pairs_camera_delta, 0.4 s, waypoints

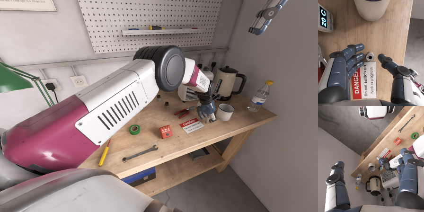R 250 -133 183, 0 80 60, -91 -25 33, 126, tips 0 -75 145, 23 74 147, 0 74 147, -23 74 147. L 287 71 666, 35 66 66, 35 56 -75, 32, tips 0 26 145, 23 -24 147, 0 -24 147, -23 -24 147. Camera 1382, 0 -80 -60

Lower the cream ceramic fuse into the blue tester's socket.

R: position x=+0 y=+0 z=-1 | L: position x=+0 y=+0 z=+1 rotation rx=-0.4 ry=-0.2 rz=+0.1 grip=-29 thumb thumb_x=+0 thumb_y=-14 thumb_z=-3 index index_x=+0 index_y=+11 index_z=-2 middle middle_x=+0 middle_y=+11 middle_z=-2 ring ring_x=+0 ring_y=+11 ring_z=-2
